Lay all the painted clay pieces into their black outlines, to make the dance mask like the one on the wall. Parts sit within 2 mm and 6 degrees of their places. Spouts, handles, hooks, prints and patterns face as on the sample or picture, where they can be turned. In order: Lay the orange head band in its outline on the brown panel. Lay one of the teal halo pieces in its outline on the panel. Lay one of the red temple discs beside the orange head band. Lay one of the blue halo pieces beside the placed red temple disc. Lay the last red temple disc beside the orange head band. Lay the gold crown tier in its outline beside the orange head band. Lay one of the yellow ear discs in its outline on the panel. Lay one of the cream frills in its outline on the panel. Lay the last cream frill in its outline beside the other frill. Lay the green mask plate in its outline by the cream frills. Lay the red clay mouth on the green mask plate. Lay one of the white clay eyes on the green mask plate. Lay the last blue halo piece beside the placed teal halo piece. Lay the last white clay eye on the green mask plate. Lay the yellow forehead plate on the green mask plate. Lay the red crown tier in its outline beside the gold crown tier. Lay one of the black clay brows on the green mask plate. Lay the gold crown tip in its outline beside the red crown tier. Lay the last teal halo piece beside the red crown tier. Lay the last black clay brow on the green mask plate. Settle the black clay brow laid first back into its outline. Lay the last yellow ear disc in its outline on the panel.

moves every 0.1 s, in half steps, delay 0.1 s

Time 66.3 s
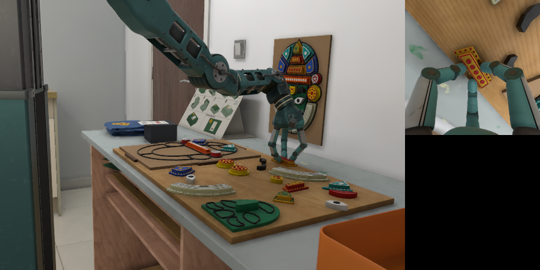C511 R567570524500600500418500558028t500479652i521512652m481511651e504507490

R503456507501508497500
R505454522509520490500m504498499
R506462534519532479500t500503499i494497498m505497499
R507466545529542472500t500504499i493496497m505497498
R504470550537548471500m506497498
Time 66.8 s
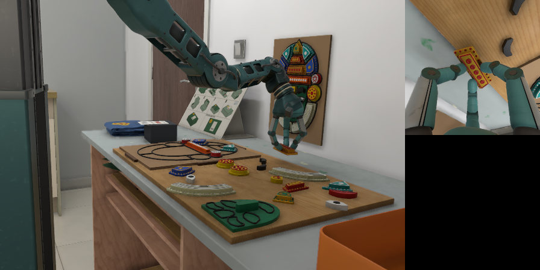C511 R569560530511599509430502571028t500479652i521512652m482511652e502508492

R500476561544558476500t500504499
R495482570547566488500
R491488574546570502500
R482492573544570511500
R469492570542572521500
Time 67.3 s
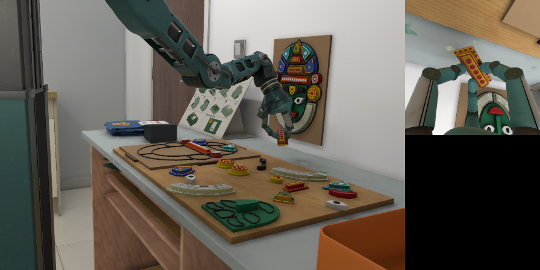C511 R568555548535588532478475594027t500479652i521512652m482510652e501502498

R459490566543572529500
R450492556541572534500
R441498550538572538500
R433502542535570539500
R426508534532570543500t500504498
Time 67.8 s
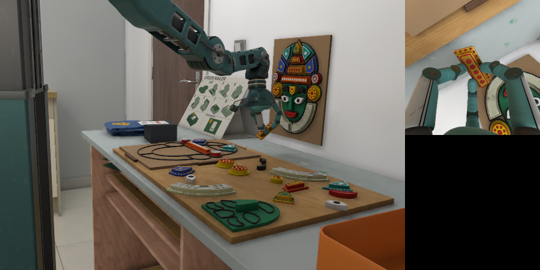C511 R556554564535585540547448571027t500479652i521512652m482510652e501496503

R419514524526570545500
R415516515520570546500
R412516503512568547500
R411514495505568546500
R411512486493566544500
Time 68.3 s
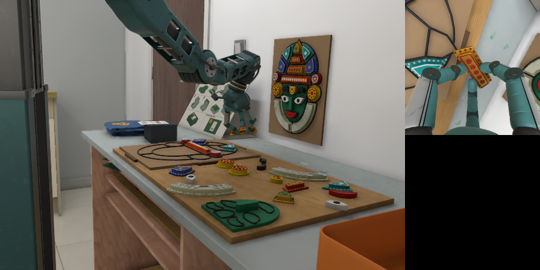C511 R533557568524590535594469516027t500480651i521512652m482510652e495508498

R414510478484566544500
R421510473472564541500
R426514471465558535500
R438518472469550524500
R451522473480540515500
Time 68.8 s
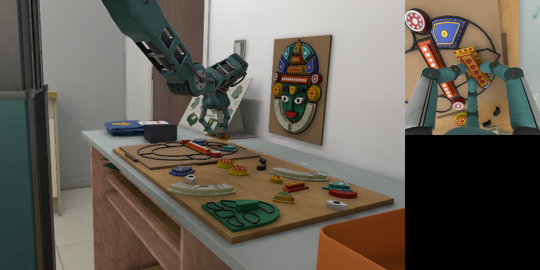C511 R512561561504600507593499463027t500480651i521512652m482510652e488514497

R470520480492524506500
R484516487498512501500
R493510494500506500500
hold
hold
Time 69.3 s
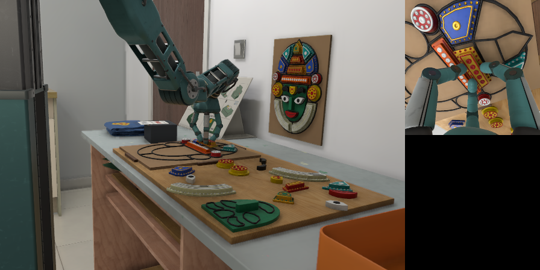C511 R505565558500600500585500448027t500480651i521512652m482510652e485518494

hold
R500506500501500497500
R498514501502498495500
R498516501m506497498
R498514501501500497500
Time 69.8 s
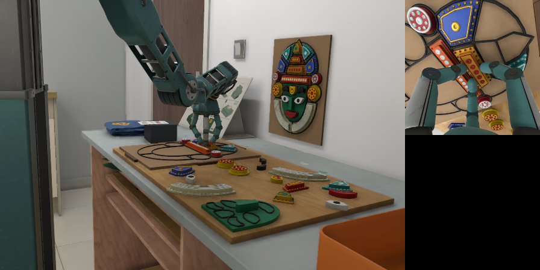C511 R505567558502600501586499449027t500480651i521512652m482510652e484519493

R500510500m506497497
Rm506497497
R500502500m506497497
R500500500m506498498
hold
Rm506498498
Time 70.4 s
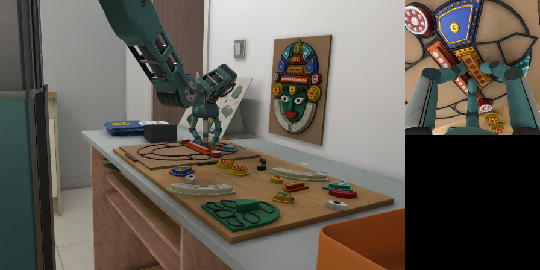C511 R505569558503600501586498448026t500480651i521512652m482510652e484520493

Rt500503499i495497498m505498498
Rt500501500i498499500m502499500
Rt500499500i501500500m499500500
Rt500499500i501501500m499501500
Rt500498500i502501500m498501500
Rt500498500m498501500
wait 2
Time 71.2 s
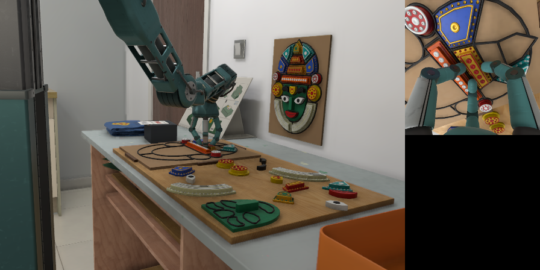C511 R505569558503600501586498448033t500477652i524514653m480512652e484520493

Ri499499500
hold
Rt500499500
R502500499
R502498499i501501500m499501500
R502490499t500499500m498501500
R502480499
R503466497t500498500m498501500
R503460492499502503500t500497500i501501499m497502500
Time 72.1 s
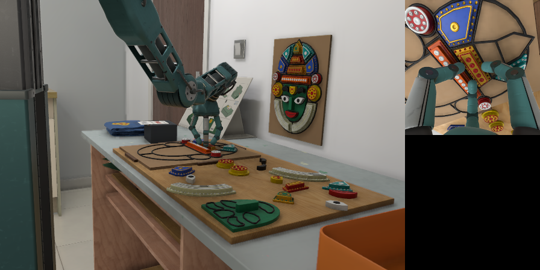C511 R506566558503600501586498448035t500475652i524514653m478513652e484519493

R504468485498504505500t500491500i506503499m492504500
R505484482t500490501i507504500m491505501
R505496487499502503500m493504500
Ri504502500
Rt500499500i502501500
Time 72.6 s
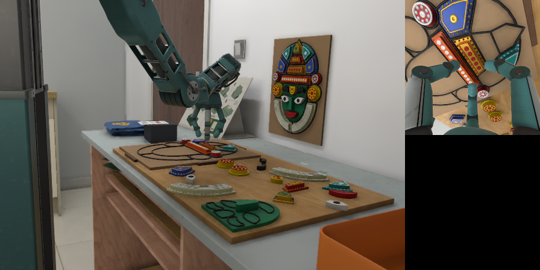C511 R507560555500600501585500447053t500464653i530517653m469518652e486519492

hold
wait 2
R500502500
Re497488499
Re497480497
Re497476497
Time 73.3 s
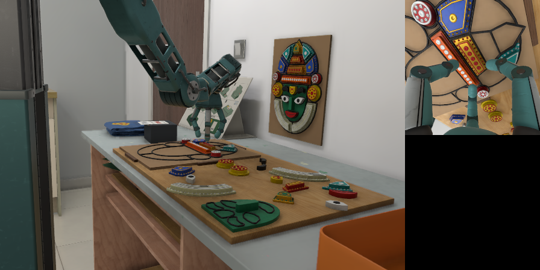C511 R507561555500600500585500447055t500464653i531518652m469518652e485517492

Re497476497
Re497472497
Re497468497
Re497464497
Re497460497
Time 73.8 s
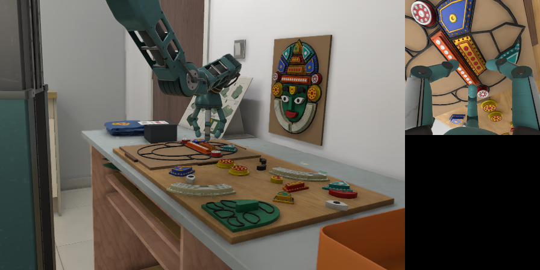C511 R507561555500600500585500447055t500464653i531518652m469518652e485509491

Re499458498
Re499458498
Re500456500
Re501454502
Re502454504
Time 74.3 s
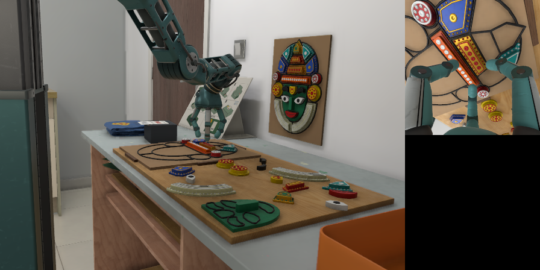C511 R507561555500600500585500447055t500464653i531518652m469518652e485497491

Re502456506
Re502458506
R500498500e503462507
Re503466507
Re502472506
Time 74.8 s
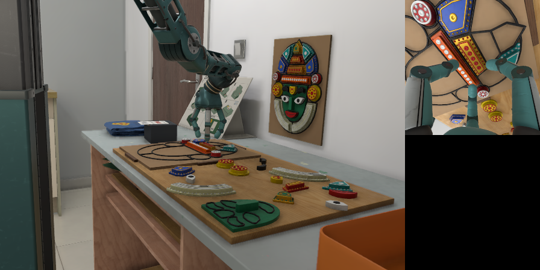C511 R507561555500600500585500447055t500464653i531518652m469518652e486487492

hold
R500498500e502486504
hold
hold
hold
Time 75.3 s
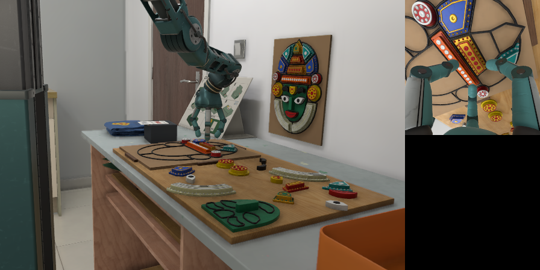C511 R507560555500600500585500447055t500464653i531518652m469518652e486483493

hold
R501498493500502500500
R504498485500504500500
R512498467500508500500
R519496448500512500500
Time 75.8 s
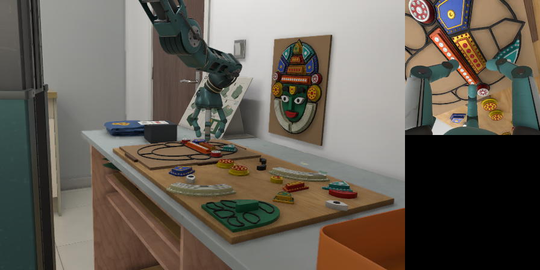C511 R508560552500600501583500444055t500464653i531518652m469518652e485487489

R527496421500518500500
R532498403500524500500
R535500391498528501500
R539500385498530501500
R540500382500534500500
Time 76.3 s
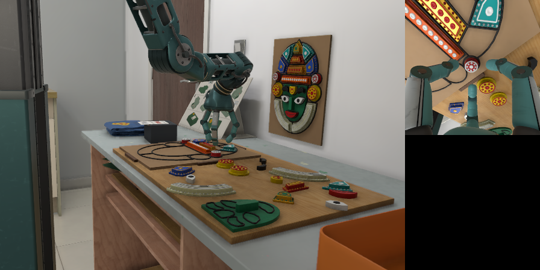C511 R516560526500600501569501427055t500464653i531518652m469518652e480499469

R540502382499536498500
R538504386497538499500
R535508391498536501500
R529520411498530501500
R524530435497524499500
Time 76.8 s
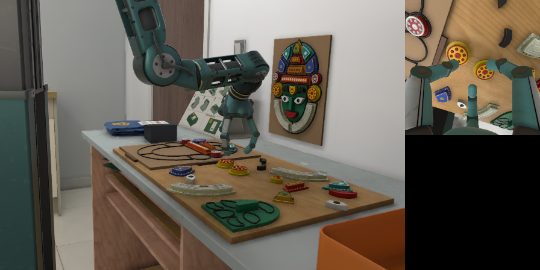C511 R526562497500600501542501409055t500464653i531518652m469518652e474504453

R513532464497514499500
R506524484499506498500
R503514497
hold
hold
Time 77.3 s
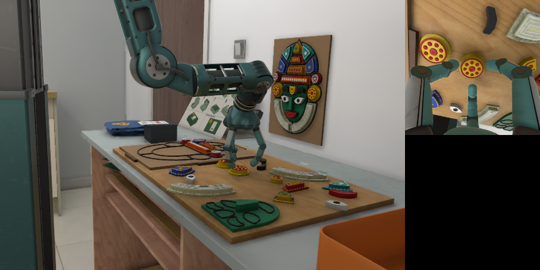C511 R528567492500600500536500407055t500464653i531518652m469518652e473505452

hold
R498508501
R498516501
R498518501
R501514502t500503500i498499500m502499500
R501510502t500505500i496498500m504498500
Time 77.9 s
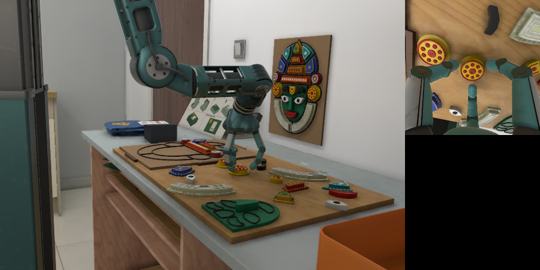C511 R528570493500600500536500407055t500464653i531518652m469518652e473505452

R500506500t500505500
Rt500505500i496498500m504498500
Rt500504500i496498500m504498500
Rt500501500i499499500m501500500
Rt500504498i495497498m505497498
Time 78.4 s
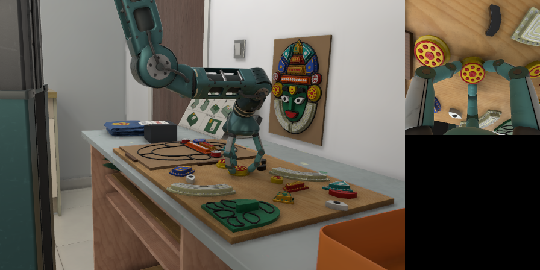C511 R528571493500600500536500407043t500471653i526515652m473515652e473505452

Rt500506498i493496498m506496498
Rm507496498
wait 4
R500494500
R500484500
R499468503
R493458509500504500500
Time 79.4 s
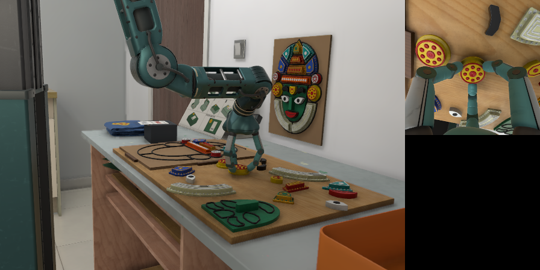C511 R528569493501600500536500407041t500472652i525515652m474515652e473505452

R474458531500510500500
R456466554501516502500
R440478578501524502500
R430492589500528500500
R425498594500530500500
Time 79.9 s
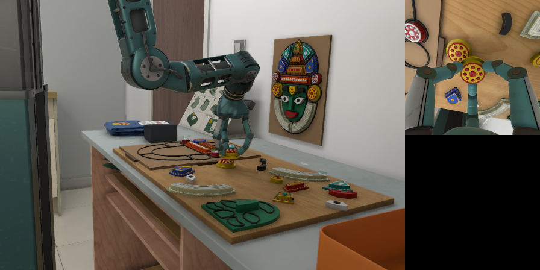C511 R519561503500600500525500403041t500472652i525515652m474515652e467506453

R428502590500530500500
R440510578502526499500
R454518559503522501500
R472520536501514502500
R486518517
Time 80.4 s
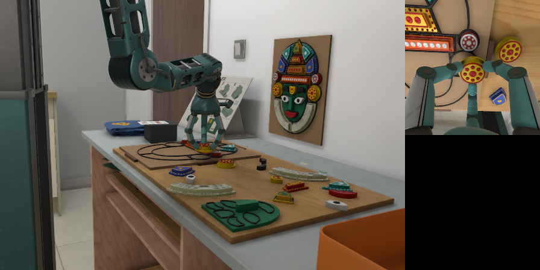C511 R502563526500600500500500400041t500472652i525515652m474515652e462506456

R496510506502502499500
hold
hold
hold
R500508500
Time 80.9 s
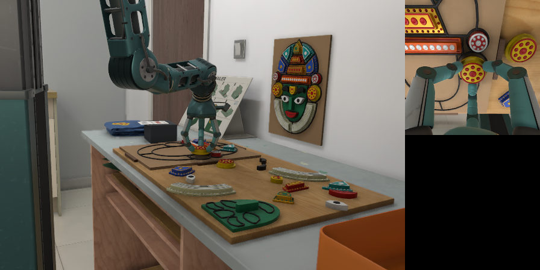C511 R501565527500600500498500400041t500472652i525515652m474515652e461506456

R500514500
R500516500499500498500
R500512500
R500510500
R500506500
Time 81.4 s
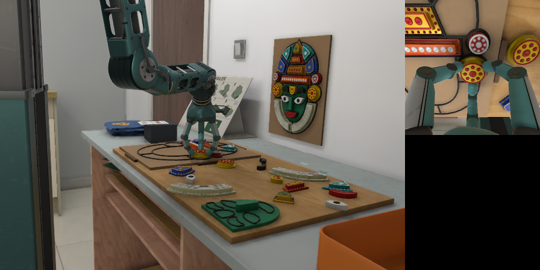C511 R501568527501600500498500400041t500472652i525515652m474515652e461506456

hold
hold
Rt500504499i495497498m505497498
Rt500501500i498499500m502499500
Rt500499500i501500500m499500500
Rt500499500i501501500m499501500
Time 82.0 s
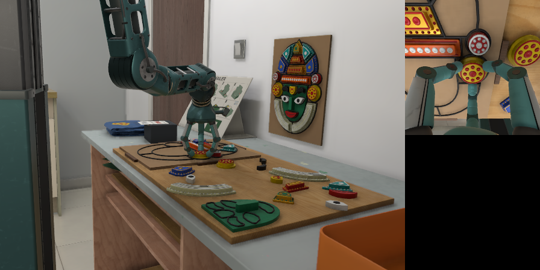C511 R501569527501600500498500400043t500471653i526515653m473515652e461506456

Rt500498500i502501500m498501500
Rt500498500i502501500m498501500
Rt500497500i503502500m497502500
Rt500497500m499501500
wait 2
Rt500499500m499500500
Rt500499500
R500498500t500498500i501501500m498501500
R500490500
R500482500
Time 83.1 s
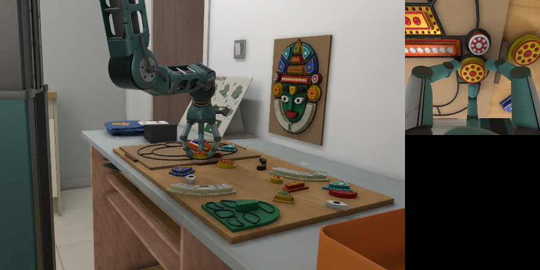C511 R501568527501600500498500400054t500465653i530518653m469518652e461506456

R500468496
R499458487498498501500t500503500i498499500m502499500
R501466458498490501500t500504499i495497499m504498499
R503480422501484502500t500502500i498499500m502499500
R504492394501480502500t500503499i497498499m503498499
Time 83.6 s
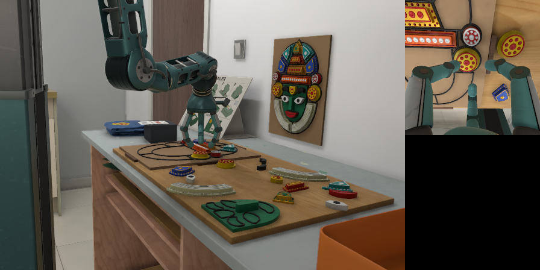C511 R501560519501600500504500400048t500467652i528516652m471517652e459507451

R504496378500480500500t500499500i501500500m500500501
R503500372498482501500
R504502374498486501500t500499500
R506502378498492501500
R505502380498496501500
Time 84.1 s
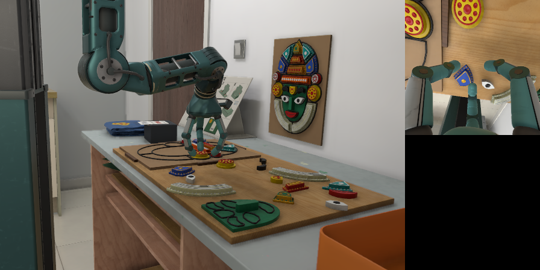C511 R502560486500600501518501402049t500467652i528516652m471517653e446507441

R504500383498500501500
R504500385498506501500
R505504391496510502500
R506510397496512500500
R504522413496512500500
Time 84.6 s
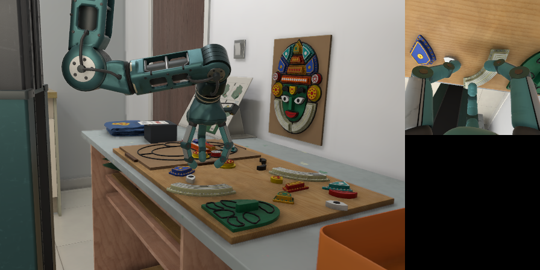C511 R503560460500600501514501401049t500467652i528516652m471517653e440507444

R504532433498510501500
R502532460498506501500
R503526481
R501514493
hold
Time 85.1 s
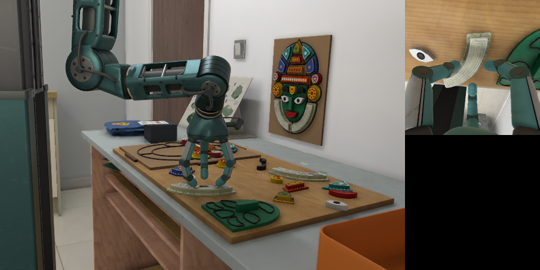C511 R504567447500600501508501400049t500467652i528516652m471517653e441507447

R500500500
hold
R500502500
R501508502500502500500
R503516501
R502518499
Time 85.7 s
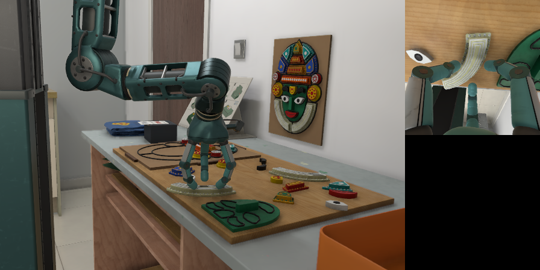C511 R504569448500600500507500400049t500467652i528516652m471517653e441507447

R500516500t500502500i498499500m503498499
R500512500t500507500i496498500m505497499
R500508500t500509500
Rt500504500i496498500m504498500
Rt500499500i496498500m504498500
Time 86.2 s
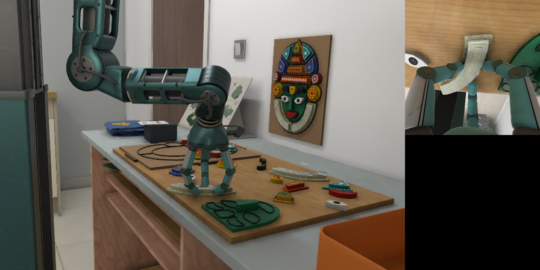C511 R504571447500600500507500400040t500472653i525514652m475514652e442507446

Rt500498500i499500500m499500500
Rt500505499i497498499m503498499
Rt500509498i493496497m507496497
Rt500510497i491495496m510495496
Ri491495496
hold
Ri492495497
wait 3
R500498500
R500492500
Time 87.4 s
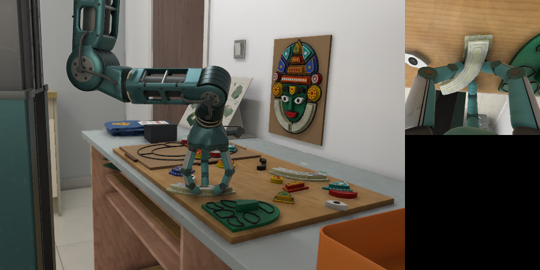C511 R504571447500600500507500400036t500473652i523513651m477513651e442507447

R500484500
R500470504
R501458513
R500458535500498500500
R498466560500496500500
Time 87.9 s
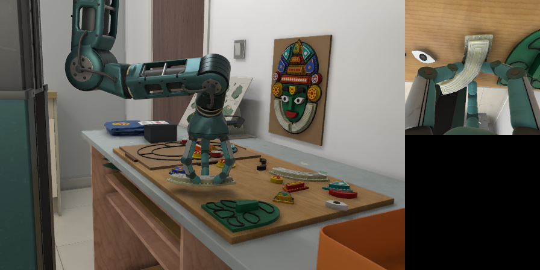C511 R504563451500600500508500400036t500473652i523513651m477513651e441507446

R493478579500494500500
R487490591500494500500
R483496597500494500500
R479498596
R472500595503496501500
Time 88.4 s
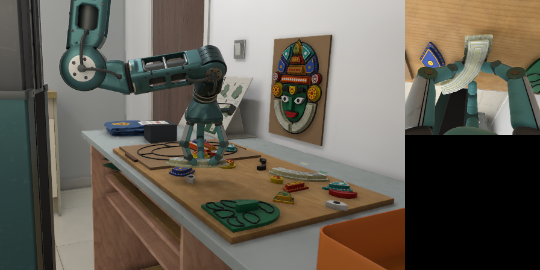C511 R500560474500600499513499401036t500473652i523513651m477513651e439506440

R467500595
R464500594502500499500
R459500592502504499500
R454500590503508501500
R449500590503512501500
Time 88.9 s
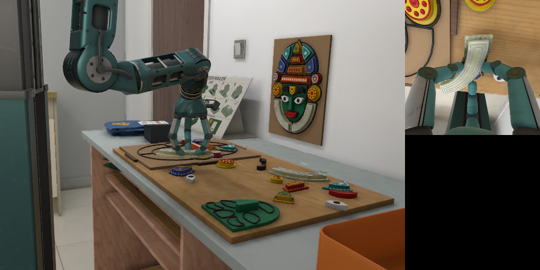C511 R490560498500600499512499401036t500473652i523513651m477513651e444507436

R448500586502516499500
R447502580502520499500
R453508568503520501500t500509497i493496498m508496498
R461516552503518501500
R476520530502512499500
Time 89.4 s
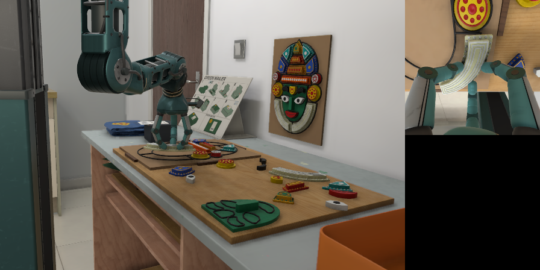C511 R477562517500600499496499400036t500473653i523513652m477513652e451507440

R489518514502506499500
R497510503
hold
hold
hold
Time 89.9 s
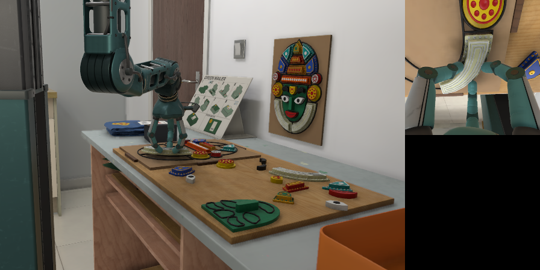C511 R476565519500600500493500400036t500473653i523513652m477513652e451507440

R500506500501502502500
R500514500500502504500
R500516500500500504500
R502512499
R500508500
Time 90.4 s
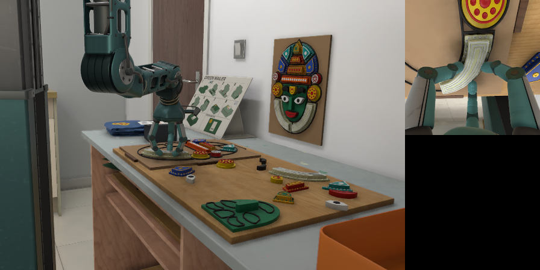C511 R476568519498600500492500400036t500473653i523513652m477513652e451507440

R500506500
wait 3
R500500500t500505499i496498499m504498499
Rt500499500i499500500m501500500
Ri501501500m499500500
Rt500498500i502501500m499501500
Rt500498500i502501500m498501500
Ri502501500m498501500
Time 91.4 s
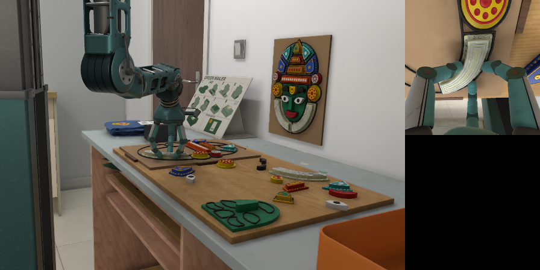C511 R476569519498600500492500400041t500470653i524514652m475514653e451507441

Ri502501500
Ri502501500
Ri502501500
Ri502501500
Rt500499499i502501500
R500498500i502501500
R500494500t500498499i503501500m498501499
R500486500t500498500i501500500
R502474499m498501500
